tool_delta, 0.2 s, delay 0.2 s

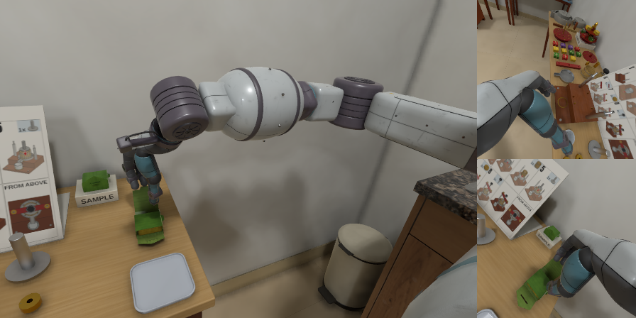R -189 347 499, -2 100 5, -71 -4 71, 53, tips 22 20 153, 30 94 155, 6 95 155. L -392 232 67, -12 67 74, 78 -39 48, 119, tips 21 13 152, 30 -130 154, 6 -130 154. Camera 453, 3 45 89, 100 -8 0

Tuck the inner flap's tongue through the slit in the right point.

R500497496502502465487t500506500i500492500m500492500 L500500500500500500500i500500500m500500500
